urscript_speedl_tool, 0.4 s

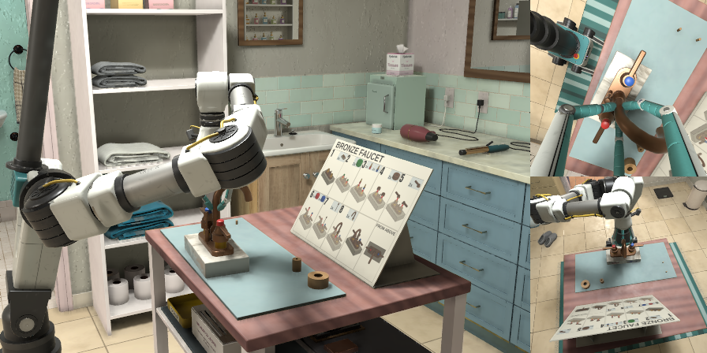R -126 430 1404, 0 100 1, 95 -1 32, 12, tips 0 -10 197, 11 7 198, -11 7 198. Base. Camera 581, 0 25 97, 100 1 0

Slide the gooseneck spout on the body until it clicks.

speedl(in_tool([0.000, 0.000, -0.023, 0.00, 0.00, 0.00]), a=5)
rq_move(239)
set_thumb([0.000, -0.101, 0.051])
set_index([0.125, 0.073, 0.080])
set_middle([-0.121, 0.073, 0.082])
set_base([0.000, 0.000, 0.000])
